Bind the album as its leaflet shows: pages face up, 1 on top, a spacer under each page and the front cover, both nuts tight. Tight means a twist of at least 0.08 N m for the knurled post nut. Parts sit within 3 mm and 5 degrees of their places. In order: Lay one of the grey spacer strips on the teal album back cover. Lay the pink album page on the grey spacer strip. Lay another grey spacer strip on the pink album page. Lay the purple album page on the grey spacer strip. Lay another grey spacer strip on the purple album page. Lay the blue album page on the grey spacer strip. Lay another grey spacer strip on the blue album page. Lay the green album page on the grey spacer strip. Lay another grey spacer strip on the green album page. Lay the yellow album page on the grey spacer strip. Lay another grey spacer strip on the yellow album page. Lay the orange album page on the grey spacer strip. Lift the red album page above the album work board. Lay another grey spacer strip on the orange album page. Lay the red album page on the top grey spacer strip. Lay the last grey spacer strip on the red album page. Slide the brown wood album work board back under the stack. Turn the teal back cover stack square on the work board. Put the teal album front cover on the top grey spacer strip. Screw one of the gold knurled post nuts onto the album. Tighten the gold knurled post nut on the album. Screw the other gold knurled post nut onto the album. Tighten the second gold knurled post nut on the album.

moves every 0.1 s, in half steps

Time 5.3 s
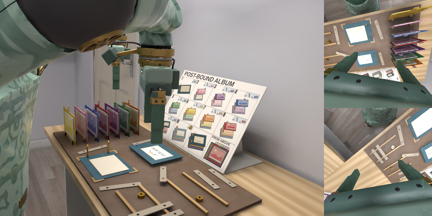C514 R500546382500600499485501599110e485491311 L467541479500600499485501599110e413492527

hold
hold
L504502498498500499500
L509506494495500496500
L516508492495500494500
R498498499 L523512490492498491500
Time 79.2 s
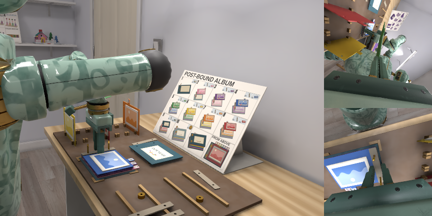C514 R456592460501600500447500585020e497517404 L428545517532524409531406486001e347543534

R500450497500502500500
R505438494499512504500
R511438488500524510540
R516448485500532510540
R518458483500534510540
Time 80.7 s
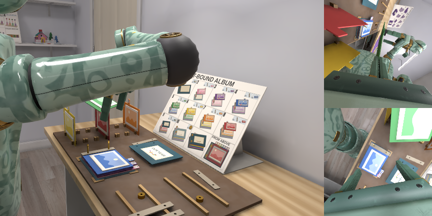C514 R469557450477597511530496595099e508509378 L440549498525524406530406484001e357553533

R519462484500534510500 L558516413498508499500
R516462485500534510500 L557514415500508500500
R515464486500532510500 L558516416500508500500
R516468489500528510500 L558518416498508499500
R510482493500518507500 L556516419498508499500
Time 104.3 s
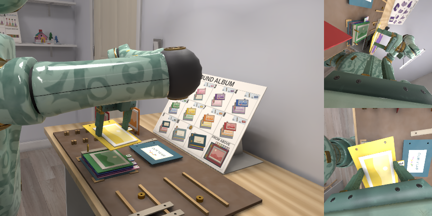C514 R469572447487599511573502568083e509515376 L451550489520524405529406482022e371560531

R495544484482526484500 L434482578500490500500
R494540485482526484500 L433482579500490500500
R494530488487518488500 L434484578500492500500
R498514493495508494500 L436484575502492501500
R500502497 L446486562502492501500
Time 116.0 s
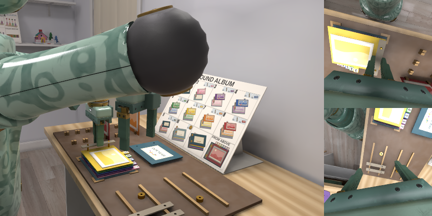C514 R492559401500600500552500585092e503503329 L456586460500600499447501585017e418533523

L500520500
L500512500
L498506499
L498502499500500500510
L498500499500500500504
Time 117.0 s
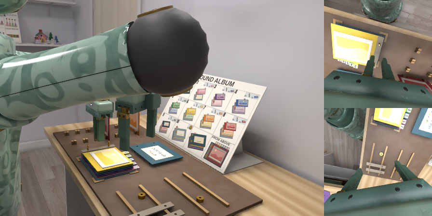C514 R492560401500600500552500585092e503503329 L456580463500600497443503582021e415530525

L503432570482468504500e438488539
L505440574481466506500
L503454575481466506500
L505466574481466506500
L505478574481466506500
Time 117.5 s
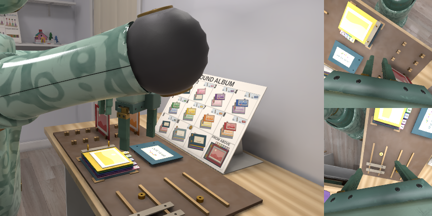C514 R492560401500600500552500585092e503503329 L457566483500598478420513559024e398527534

L505488574482466504500
L505492574484466505500
L506494575484466505500
L506494575482466504500
L505496574482466504500
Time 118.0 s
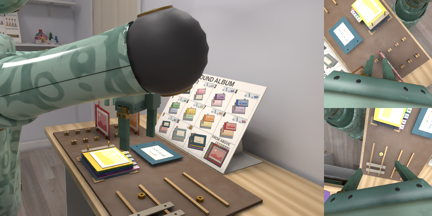C514 R492560401500600500552500585092e503503329 L459563503505592462406516528024e387529537

L505494574482466504500
L506494575482466504500
L506494575482468504500
L506494575482468504500
L506494575482466504500
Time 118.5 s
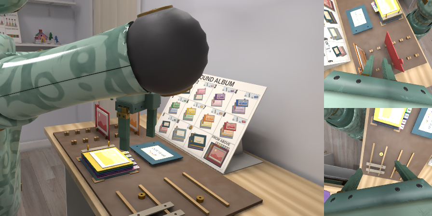C514 R492560401500600500552500585092e503503329 L460562521514586450401515499024e383530538

L508494576482466504500
L508494576482466504500
L508494576482466504500
L508492576484466505500
L507494573484468505500
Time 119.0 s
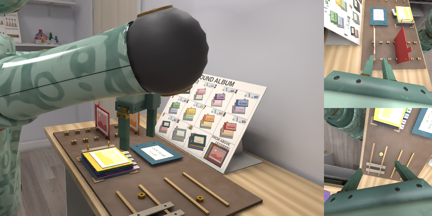C514 R492559401500600500552500585092e503503329 L463560542528576442406507465024e386529537

L508494563485472504500
L507496550488478503500
L504498528495486504500
L501498508
L500498500
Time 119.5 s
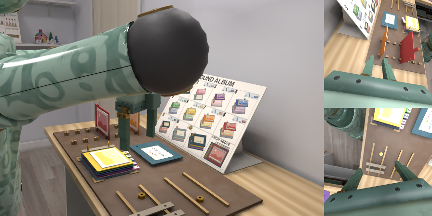C514 R492560401500600500552500585092e503503329 L464560555537571440415499447024e394527535

hold
R499498502500500500508 L501500496
R491494518503500502500 L499508484
R483488540505500506500 L497520470500500497500
R474484561507502510500 L497530458
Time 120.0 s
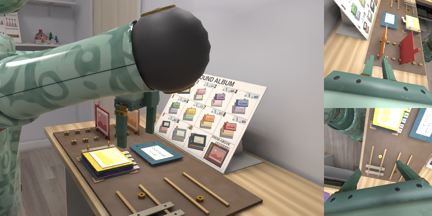C514 R490558405498600501552500585100e504502333 L464562552537571440415500447024e390530537

R469480577509504514500 L500534450
R466478585512504517500 L508536453
R464478588512504517500 L514536461
R463478590512504517500 L516530469
R463476590512504517500 L511522478
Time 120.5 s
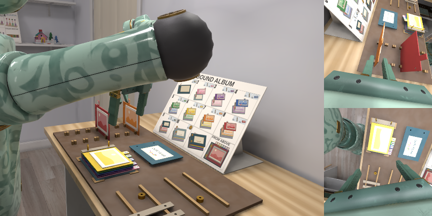C514 R482553425485598510555500584100e508502352 L466570542537571440415500447024e384538537

R465476584512504517500 L504512488
R468480576512502514500 L501502496500500497476
R476484559509502512500e499500542
R483488542507502508500
R490492523
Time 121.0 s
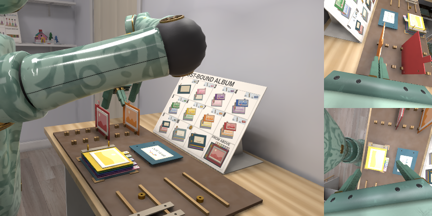C514 R474548446473594519557500582100e508503366 L467573540538570440415501447001e383539537

L500496500
R500498500502500501500 L500474500
L498446499500500500500
L499420492498498503500
L497406480494496508500
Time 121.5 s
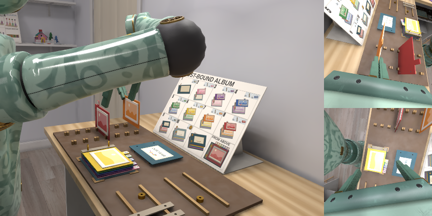C514 R473548447472594519557500582100e508503366 L467563539538570440415499447001e384534538

L498416463490494517500
L496438449484490525500
L496458442480488530500
L494470441478486529500
L496480439478486529500
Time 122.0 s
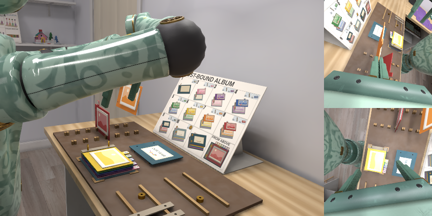C514 R473548447472594519557500582100e508503366 L466547526528569433424473441001e386529538

L496486439480488530500
L497492440480488530500
L497496440478488529500e508524496
L494498441480488527500e506528495
L494498441480486530500
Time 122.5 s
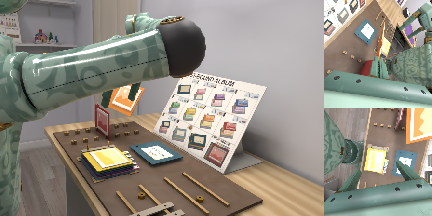C514 R473548447472594519557500582100e508503366 L466546512519562424441445440001e388534537

L496496442480486530500
L497498440478488529500
L499500442478488529500
L496500442480488530500
L497498440481486528500
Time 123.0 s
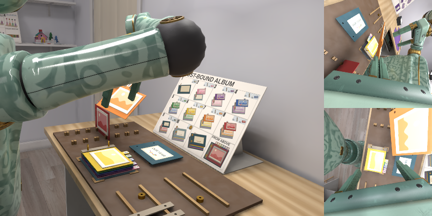C514 R473548447472594519557500582100e508503366 L465545495512551415470420448001e390540535

L497498440481486528500
L496502442478488529500
L496508442478488529500
L499514442480486530500
L499518442480486530500
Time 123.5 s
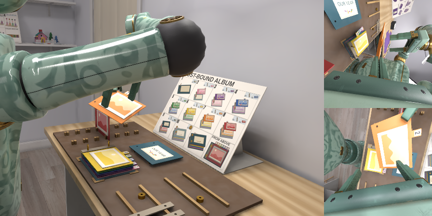C514 R473548447472594519557500582100e508503366 L465547479511538408499408462001e390549533

L499526442480486530500
L499532444480488527500
L499532452482490524500
L497526460486490522500
L498514476
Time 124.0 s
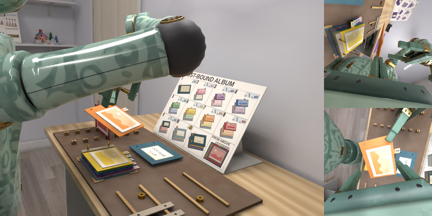C514 R473548447472594519557500582100e508503366 L465555465513526404526406478001e388560529

L499504492498498503500
hold
hold
R494520505500500500495
R488542509
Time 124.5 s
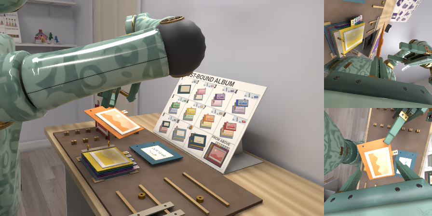C514 R473548447472594520557500582098e508504367 L464556464513525404528406480001e388560528

R486552512
R487548510
R488538509
R491526506
R496512502 L498500499
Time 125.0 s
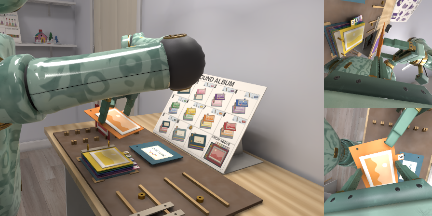C514 R470561450472594519557500582095e509509371 L464556464513525404528406480001e388560528

hold
hold
R498500499500500500460
R500500500500500500460
R500500500500500500460
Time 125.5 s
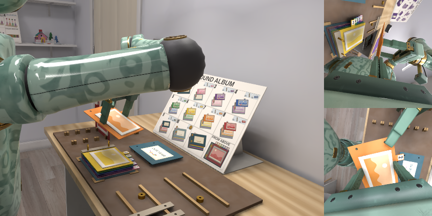C514 R470561450472594520557500582083e509510371 L464556464513525404528406480001e388560528

R498500499500500500490
R498498499500500500490
R498498499500500500490
L500498500500500500521
hold
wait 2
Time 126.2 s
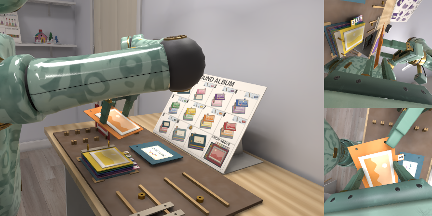C514 R470561450472594520557500582083e509510371 L465556464513525404528406479022e388560528

L498498503
L495494524
R498502499498502499500 L490488547
R498518493493512492500 L475482566500498500500
R497536488487522488500 L459480577500494500500
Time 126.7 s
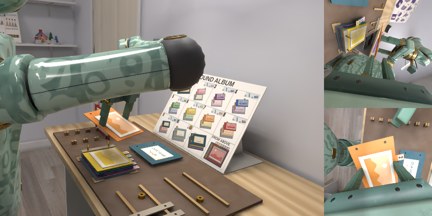C514 R470563449475595518560500580083e509509371 L462554473514525404528406480022e384557531

R494546485482526484500 L444482581500492500500
R492548484480526483500 L435482579498492499500
R493548482482528481500 L433484579500490500500
R493546482483528482500 L433484579500490500500
R493544482485526484500 L431482578500490500500
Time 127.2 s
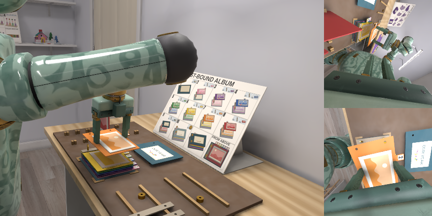C514 R468577445495600505580501560083e507508379 L444549497524524406530406483022e363549535

R495538484485522486500 L432482577500490500500
R496522489490514493500 L436484575500492500500
L440486570500492500500
L452488554500494500500
L466490539500496500500
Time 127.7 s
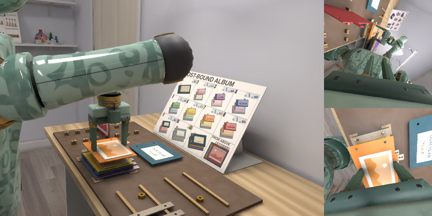C514 R468582443500600500585500553083e506509384 L429545515532524408530406486022e347538535

R500498500 L483496520
hold
hold
hold
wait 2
R502498494500498497500
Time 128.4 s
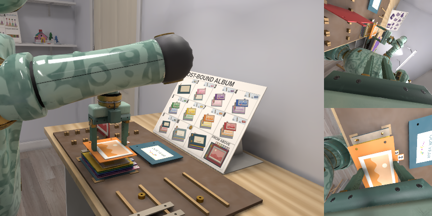C514 R468582443500600500585500553083e506509384 L428545517532524408531406486022e345537534

R504496491
hold
hold
hold
R500502493
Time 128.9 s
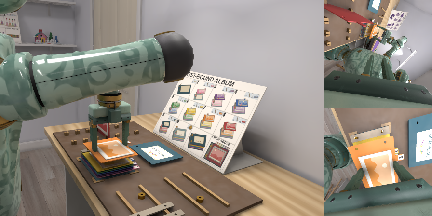C514 R468581442501600499584499554083e506508383 L428545517532524408531406486022e345537534

R502506487
hold
hold
hold
R493498512
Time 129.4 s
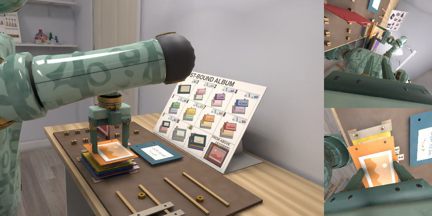C514 R469582441501600499584499554083e507509382 L428545517532524408531406486022e345537534

R486498525
R488498519
R495498506
hold
hold
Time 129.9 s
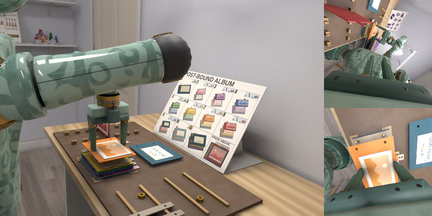C514 R467582444501600500584499554083e505509385 L428545517532524408531406486022e345537534

R490502513
R485506524
R490508517498502499500
R496510505
R500510500
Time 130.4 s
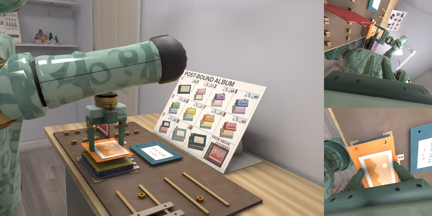C514 R465584447502600499585499553083e504510390 L428545517532524408531406486022e345537534

R500510500
R498506499
hold
hold
hold
R500508500 L501504506509506492500
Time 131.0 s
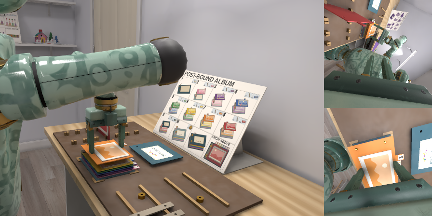C514 R465585447501600499585499553083e504511390 L428545517532524408531406486022e345537534

R500516500 L502508511517512480500
R500518500 L505510514521514476500
R500512500 L506510512522516474500
L505510514522516474500
R498500499502500501510 L505510514520516473500
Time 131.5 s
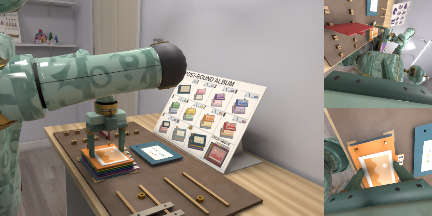C514 R465589448501600499585499553083e504513391 L429547520527534410507406466022e351539536

R498500499500500500509 L505510514519516474500
L505510514521516476500
L505510514522514474500
L505510514522514474500
L505510514522516474500
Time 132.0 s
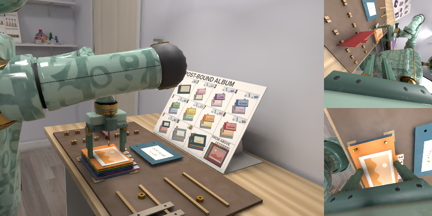C514 R465589447501600499585500553092e504513391 L431550524524545414479416450022e355539537

L506510515522516474500
L506510515522516474500
L505510516522514474500
L506510515522514474500
L506510515522516474500
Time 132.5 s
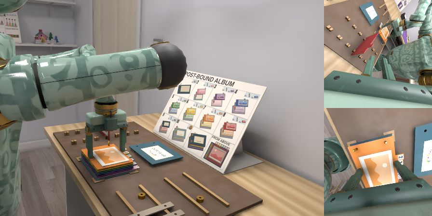C514 R465589447501600499585500553092e504513391 L432553529525556421452436440022e357538537

L506510515522516474500
L506508515522514474500
L506508515522514474500
L508508516521516476500
L508508516521516476500
